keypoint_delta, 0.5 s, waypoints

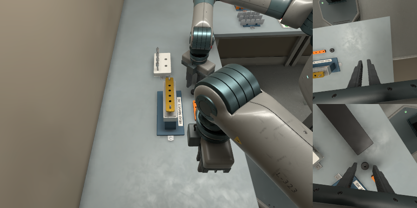R 132 693 611, 0 100 1, 68 0 -73, 53. L 86 489 190, 0 100 0, -1 0 -100, 16. Base. Camera 729, -4 79 61, 100 5 0

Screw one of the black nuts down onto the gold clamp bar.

R500520500512501485487500512 L500500500 B500500500
